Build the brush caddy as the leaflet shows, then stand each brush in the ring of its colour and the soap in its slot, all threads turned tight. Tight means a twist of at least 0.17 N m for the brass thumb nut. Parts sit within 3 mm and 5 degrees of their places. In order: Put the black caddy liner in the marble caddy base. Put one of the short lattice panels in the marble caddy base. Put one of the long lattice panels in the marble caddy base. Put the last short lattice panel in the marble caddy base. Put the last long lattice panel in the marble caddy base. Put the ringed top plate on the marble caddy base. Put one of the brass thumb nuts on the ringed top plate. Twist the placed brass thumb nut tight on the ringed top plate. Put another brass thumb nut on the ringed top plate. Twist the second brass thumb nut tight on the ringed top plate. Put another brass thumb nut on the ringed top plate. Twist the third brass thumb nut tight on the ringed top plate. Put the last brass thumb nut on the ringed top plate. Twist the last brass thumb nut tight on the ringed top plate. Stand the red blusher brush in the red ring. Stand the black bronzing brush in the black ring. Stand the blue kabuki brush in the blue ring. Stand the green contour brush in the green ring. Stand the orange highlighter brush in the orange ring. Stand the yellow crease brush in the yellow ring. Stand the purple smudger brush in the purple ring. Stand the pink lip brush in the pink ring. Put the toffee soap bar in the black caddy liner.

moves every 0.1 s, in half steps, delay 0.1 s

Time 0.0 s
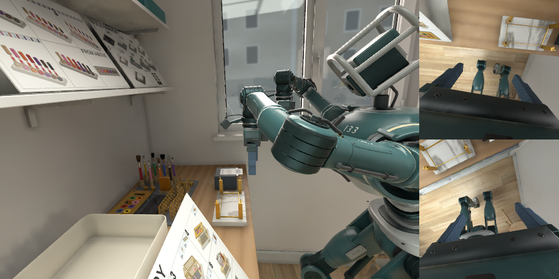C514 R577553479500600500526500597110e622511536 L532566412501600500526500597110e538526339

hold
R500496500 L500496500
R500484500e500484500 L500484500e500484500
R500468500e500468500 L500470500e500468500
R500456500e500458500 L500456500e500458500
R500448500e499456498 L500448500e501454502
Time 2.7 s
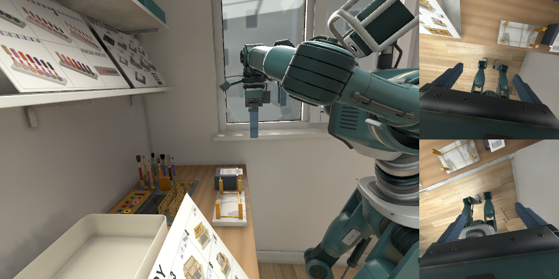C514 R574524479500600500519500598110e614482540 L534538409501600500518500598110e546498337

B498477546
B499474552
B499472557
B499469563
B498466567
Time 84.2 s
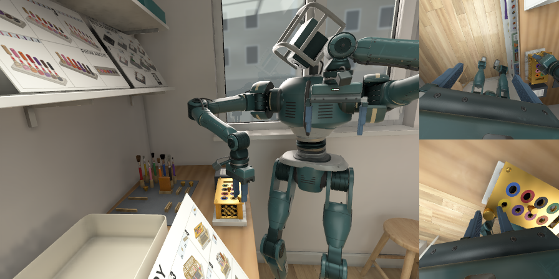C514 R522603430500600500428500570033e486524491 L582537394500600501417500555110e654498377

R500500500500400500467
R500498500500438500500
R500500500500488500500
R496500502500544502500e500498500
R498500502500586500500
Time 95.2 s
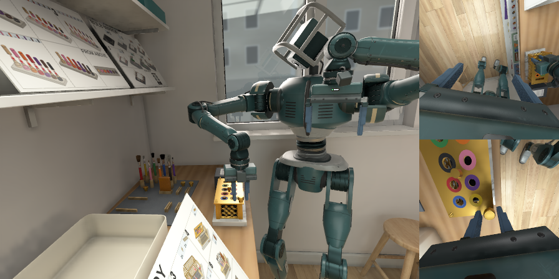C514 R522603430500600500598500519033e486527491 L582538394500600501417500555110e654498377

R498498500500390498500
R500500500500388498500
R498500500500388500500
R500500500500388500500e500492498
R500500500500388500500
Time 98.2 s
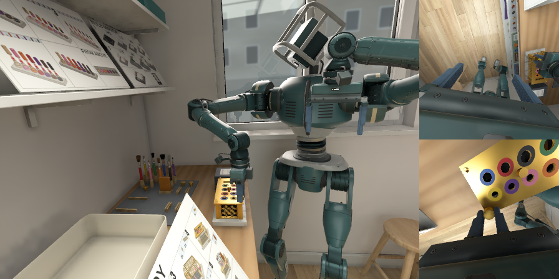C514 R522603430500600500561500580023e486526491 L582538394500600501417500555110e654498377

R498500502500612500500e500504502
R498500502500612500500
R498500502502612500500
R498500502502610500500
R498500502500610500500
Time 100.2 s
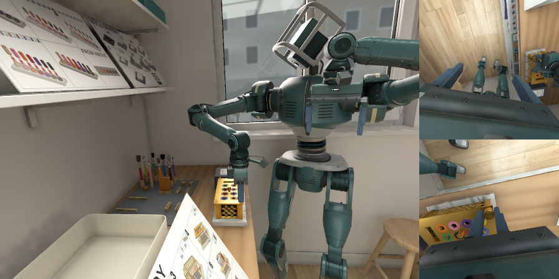C514 R522603430500600500489500401031e486532493 L582538394500600501417500555110e654498377

hold
R500498500
R500482500
R498460500
R492436506500496500500
R482422512500488498500
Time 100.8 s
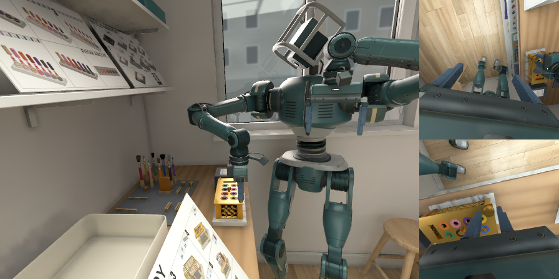C514 R521597430500600500489500401033e485529494 L582538394500600501417500555110e654498377

R466430524500476494500
R452450535502468494500
R446474541502464494500
R446492539502462492500
R444502541502462492500e495492556
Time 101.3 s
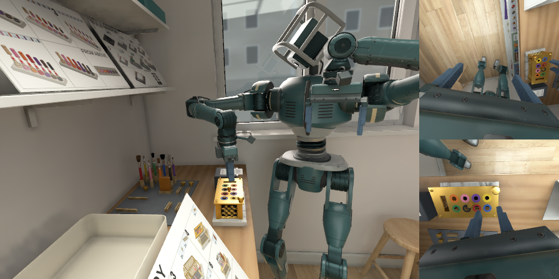C514 R511584438505600501514500401033e483524508 L582538394500600501417500555110e654498377

R444504541502462494500
R444504541502462494500
R444506541504462494500
R444506541504462494500
R444504541504460494500
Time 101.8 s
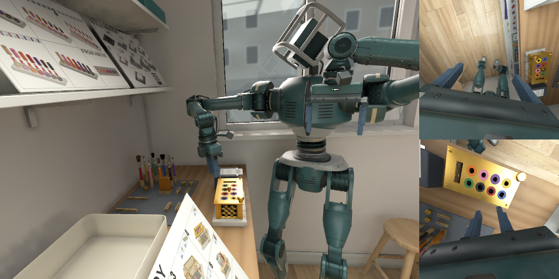C514 R495585451511599507551501414033e482523520 L582538394500600501417500555110e654498377

R444504543504462494500
R444504541504462494500
R442506543506462496500
R442506543506462496500
R442506543506460496500
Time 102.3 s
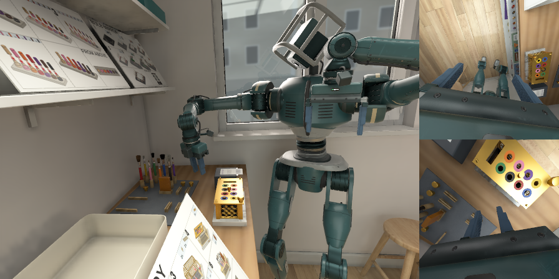C514 R481586461512598515575501434033e483524526 L582538394500600501417500555110e654498377

R442504541506460496500
R442504541506462498500
R440504543506462498500
R440504543508462498500
R442504541508462498500e500492504
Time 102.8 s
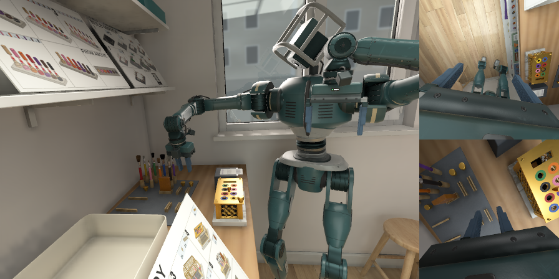C514 R466587473509597524593500464033e484524529 L582538394500600501417500555110e654498377

R442504541508462498500
R440504541506462500500
R440506543506462500500
R440504541506462500500
R440504541508462502500
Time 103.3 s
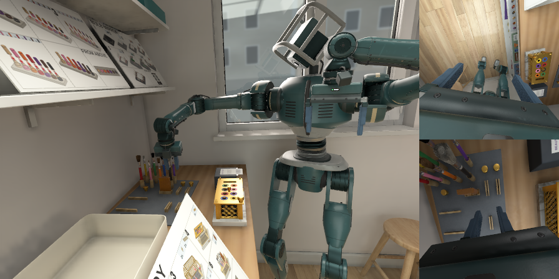C514 R449588485500594533600500501033e484523531 L582538394500600501417500555110e654498377

R440504541508462502500
R440504539508462502500
R438504539506462502500
R438504541506460502500
R438504541506462504500
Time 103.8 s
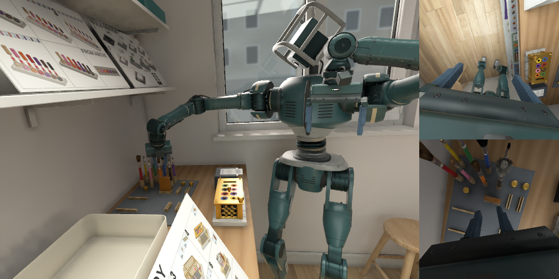C514 R433590496487592537593499536033e484523533 L582538394500600501417500555110e654498377

R440504537506462504500
R440504537506462504500
R438510539506462506500
R440520537506462506500
R446546533506466504500
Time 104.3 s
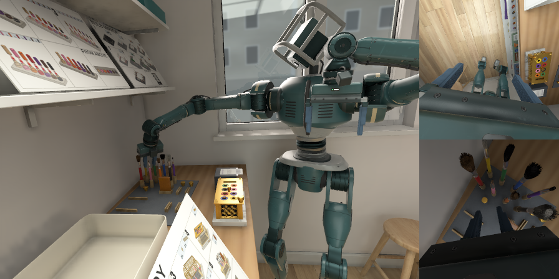C514 R417592507471589534575499566033e485524536 L582538394500600501417500555110e654498377

R456572526504474504500
R474592514502484504500
R492596502e494528466
R502578498e494522466
R500552498
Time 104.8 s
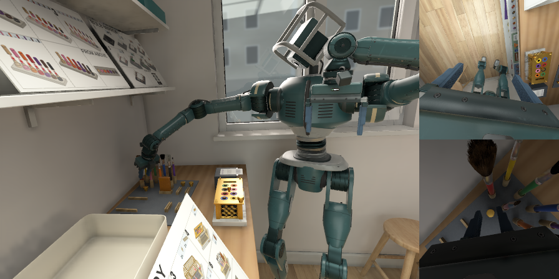C514 R411612510465588533566499575033e484531530 L582538394500600501416500555110e654498377

R500526500
hold
hold
hold
hold
R498518500
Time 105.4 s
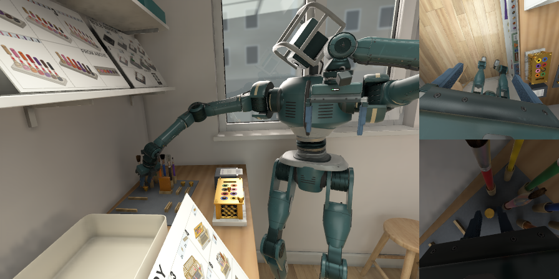C514 R411617510465588532566499575033e484532528 L582538394500600501417500555110e654498377

R498536500
R498538498
R500530500
R500516500
R500506500
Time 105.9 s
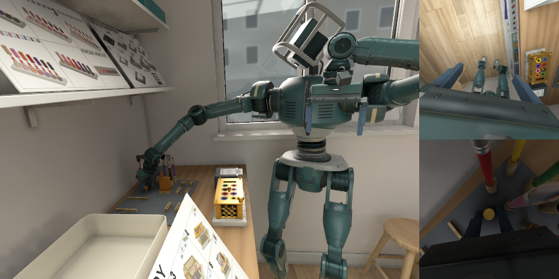C514 R410624510465588532566499575033e484536524 L582538394500600501417500555110e654498377

hold
R500500500498500500467
hold
hold
hold
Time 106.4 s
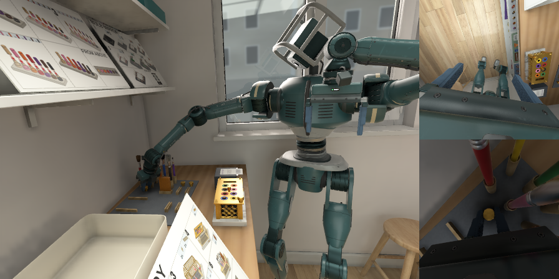C514 R410625510465588532566500575024e484536524 L582538394500600501417500555110e654498377

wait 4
R500500498
hold
hold
hold
R500486500
R500468500
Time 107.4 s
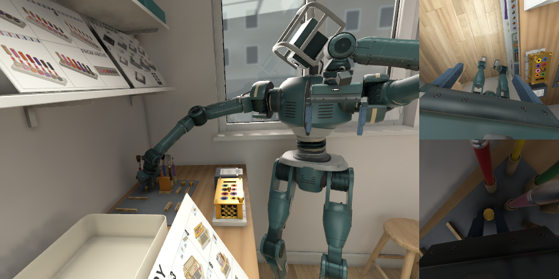C514 R410624510465588532566499575023e484536524 L582538394500600501417500555110e654498377

R500446500
R500430500
R500416500
R500408502
R500410502
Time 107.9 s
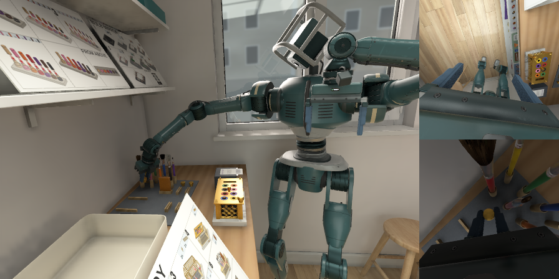C514 R410607510465588531566500575023e485527533 L582538394500600501417500555110e654498377

R500420500
R500440500
R500462500
R498482502
hold
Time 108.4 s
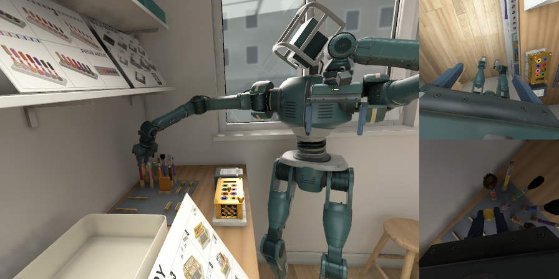C514 R410591510465588531566500575023e486524538 L582538394500600501417500555110e654498377

hold
hold
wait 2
R502502498
hold
hold
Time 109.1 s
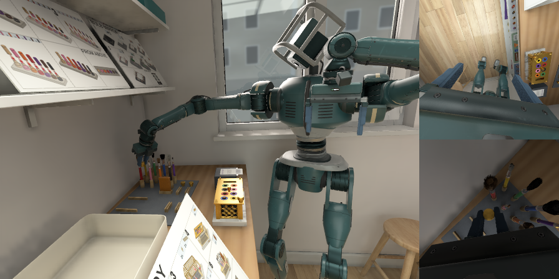C514 R411591510465588532566500575023e486524537 L582538394500600501417500555110e654498377

hold
R500494500 L500496500
R500480500e500480498 L500482500e500482500
R500464500e500460496 L500464500e500464500
R500452500e500452498 L500452500e500454500
R500452500e500456500 L500452500e500456500
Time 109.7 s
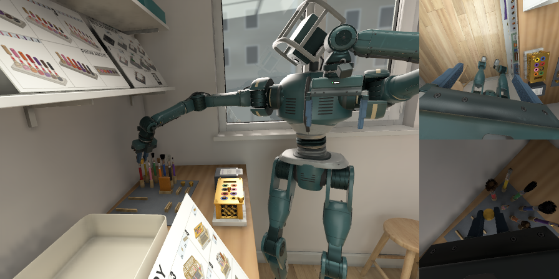C514 R410584510465588531566500575023e486517537 L582531394500600501417500555110e654491377

R500458500e500458498 L500458500e500458500
R500470500e500462496 L500470500e502464498
R500486500
hold
hold
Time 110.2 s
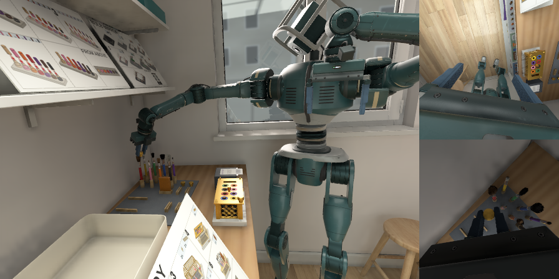C514 R410578510465588531566500575023e486510537 L582525394500600501417500555110e654485377

hold
hold
hold
B497506501
B492514502
B487521502
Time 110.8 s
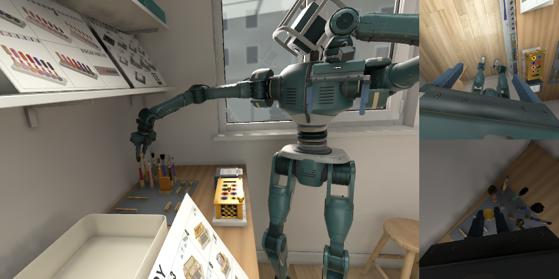C514 R412578509465588531566500575023e488510537 L583525394501600500416500555110e657485377

B487522502
B489519501
B494511500
L496500500
R498502502500500498500
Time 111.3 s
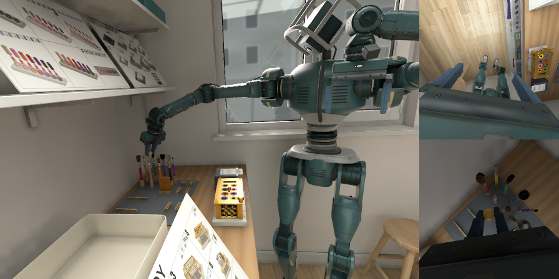C514 R423577508464588531566500575023e497510536 L595524393500600501416500555110e667485377

hold
hold
hold
hold
hold
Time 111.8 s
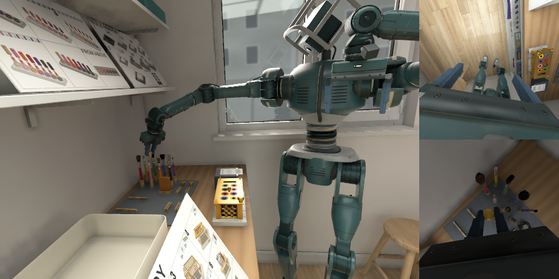C514 R422578508465588531566499575023e497510536 L595524393500600501416500555110e666484377

R508484498
R520472496
R536478492500502500500
R552494488500504500500
R566506484500504500500
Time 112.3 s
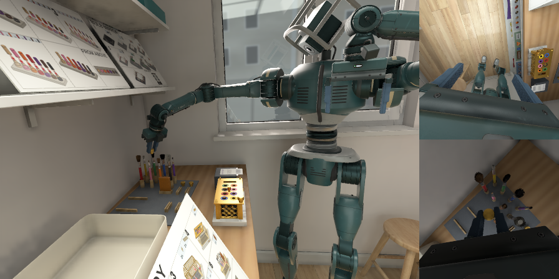C514 R428574507465588531566500575023e499509541 L595524393500600501416500555110e666484377

R576514482500506500500
R578516482
R580518480500504498500
R590520480500506498500
R602522475500506498500
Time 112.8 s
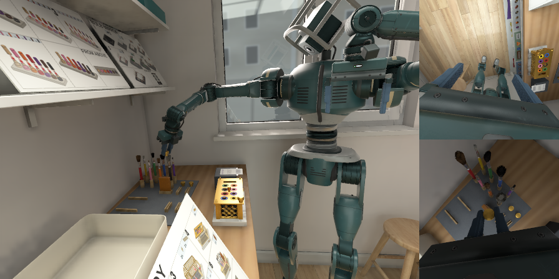C514 R448577501466588533569500572023e501510546 L595524393500600501416500555110e666484377

R606520473500506500500
R608522473500506500500
R610524473502506498500
R610524473502508498500
R610522473500508498500
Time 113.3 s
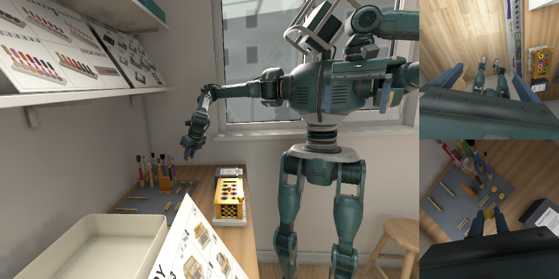C514 R476583494467588535573500568023e500511543 L595524394500600501416500555110e666484377

R608522473500506500500e484508456
R606522473500506500500e482506446
R600520473500506500500
R592520478500506498500
R584518480500506498500
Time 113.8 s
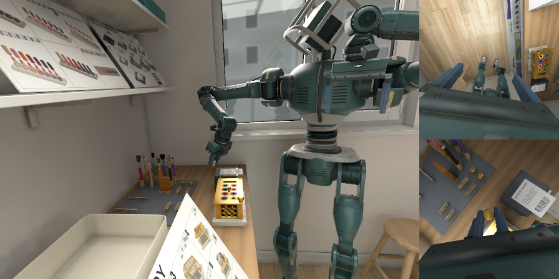C514 R504589486469588536577501564023e496514529 L595524393500600501416500555110e666484377

R580516480
R578516482500504500500
R568516484500504500500
R556516486500504500500
R538522490
